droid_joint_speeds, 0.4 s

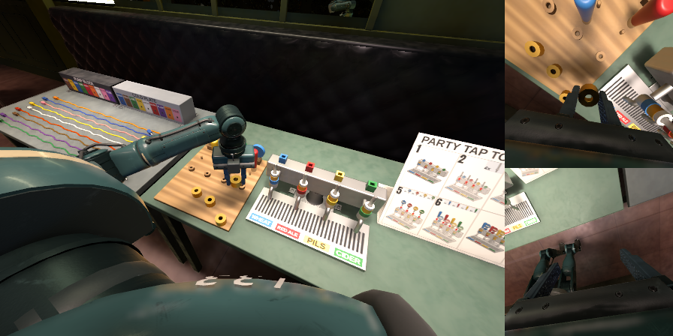R joints 9 111 13 121 -61 97 -147, 309 -368 384, 0 0 -100, 0 -100 0, 110. L joints 36 53 -39 108 63 -101 74, 422 301 120, 0 0 -100, 58 -81 0, 34. Torso joints 436. Base. Head 32 45. Camera 98 43 586, 60 37 -71, 52 -85 0

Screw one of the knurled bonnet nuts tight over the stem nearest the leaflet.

[0.00, 0.00, 0.00, 0.00, 0.00, 0.00, 0.00, 0.00, 0.80, -0.29, -0.59, -0.03, 0.31, -0.16, 1.00, 0.74, 0.000, 0.000, 0.000, 0.000, 0.00, 0.00]
